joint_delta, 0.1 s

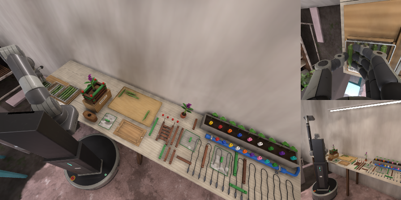R joints -34 60 2 76 2 33 141, 645 442 62, 16 24 -96, -53 -80 -29, 9, tips 0 -19 176, 30 13 179, 0 13 178, -30 12 178. Torso joints 836. Base. Camera -421 -517 1139, 57 -11 -81, -10 -99 6

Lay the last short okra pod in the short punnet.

R500500500501500499500502t500498500i500501500m500502500r500502500 B500500500
